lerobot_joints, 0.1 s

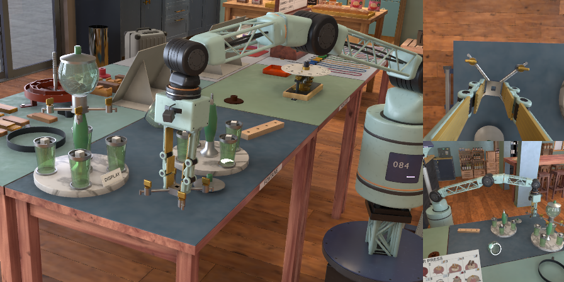R joints 43 68 30 1 78 -17, 844 -761 84, 6 -3 -100, -44 -90 0, 42. Torso joints 18. Camera 2210 -547 738, -93 -9 -36, -11 99 5
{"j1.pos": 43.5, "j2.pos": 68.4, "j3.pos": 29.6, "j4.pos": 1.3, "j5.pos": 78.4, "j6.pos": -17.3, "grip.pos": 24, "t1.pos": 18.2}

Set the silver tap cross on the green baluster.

{"j1.pos": 43.6, "j2.pos": 63.3, "j3.pos": 35.3, "j4.pos": 0.8, "j5.pos": 78.5, "j6.pos": -10.8, "grip.pos": 21, "t1.pos": 18.4}
